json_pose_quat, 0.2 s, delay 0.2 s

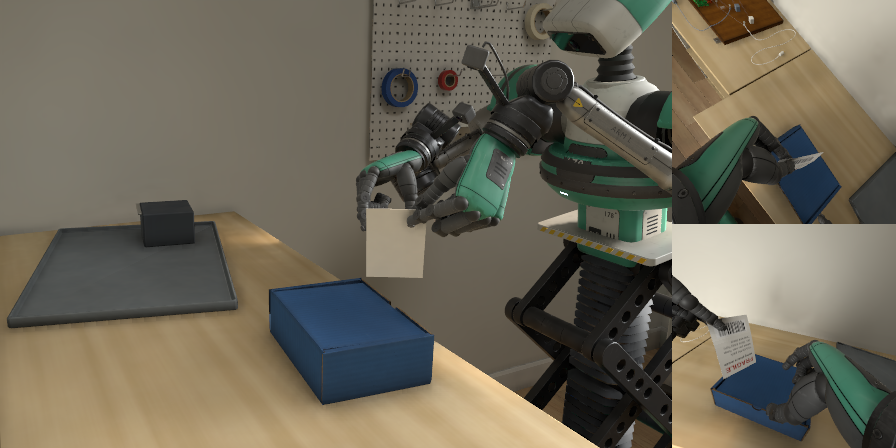R 596 65 178, 27 47 -84, 96 -12 24, 37, tips 15 11 125, 15 83 126, 6 43 74, -10 40 66, -21 39 59. L 643 204 226, 37 -71 -60, -43 -70 57, 0, tips 16 -38 125, 17 -48 125, 6 -45 64, -10 -42 57, -22 -41 52. Base. Camera 1112 844 430, -47 -85 -26, -88 48 1
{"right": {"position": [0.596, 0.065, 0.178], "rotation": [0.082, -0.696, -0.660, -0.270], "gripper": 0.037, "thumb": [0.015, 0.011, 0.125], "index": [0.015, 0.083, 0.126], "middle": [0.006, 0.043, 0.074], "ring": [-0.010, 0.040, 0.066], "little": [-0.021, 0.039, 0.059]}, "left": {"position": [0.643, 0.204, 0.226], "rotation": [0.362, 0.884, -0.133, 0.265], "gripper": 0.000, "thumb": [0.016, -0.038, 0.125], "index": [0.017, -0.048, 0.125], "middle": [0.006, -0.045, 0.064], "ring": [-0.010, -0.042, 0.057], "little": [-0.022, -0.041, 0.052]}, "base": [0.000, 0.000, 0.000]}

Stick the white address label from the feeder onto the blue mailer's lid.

{"right": {"position": [0.658, 0.002, 0.145], "rotation": [0.201, -0.702, -0.632, -0.259], "gripper": 0.015, "thumb": [0.015, 0.025, 0.125], "index": [0.015, 0.063, 0.126]}, "left": {"position": [0.652, 0.136, 0.223], "rotation": [0.332, 0.894, 0.014, 0.299], "thumb": [0.019, -0.048, 0.122], "index": [0.017, -0.045, 0.123], "middle": [0.007, -0.045, 0.065], "ring": [-0.011, -0.043, 0.057], "little": [-0.021, -0.040, 0.052]}}
